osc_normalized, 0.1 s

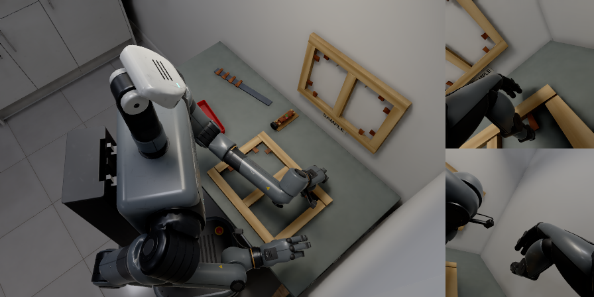R 401 -162 152, 81 14 -57, 59 -16 80, 25, tips 17 26 124, 25 67 124, 6 68 124, -13 40 67. L 528 55 49, 5 3 -100, -87 -49 -6, 79, tips 17 1 124, 28 -94 124, 6 -94 124, -13 -40 67. Base. Camera 170 -385 1226, 4 49 -87, 99 -16 -5

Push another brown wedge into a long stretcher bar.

[0.000, 0.000, 0.000, 0.000, 0.000, 0.000, 0.48, 0.000, 0.000, 0.000, 0.000, 0.000, 0.000, 0.000, 0.000, 0.000, 0.000, 0.000, 0.000, -0.001, -0.001, -0.050, -0.006, 0.012, -0.011, -0.64, 0.000, 0.000, 0.000, 0.000, 0.000, 0.000, 0.000, 0.000, 0.000, 0.000, 0.000, 0.000, 0.000, 0.000, 0.000]
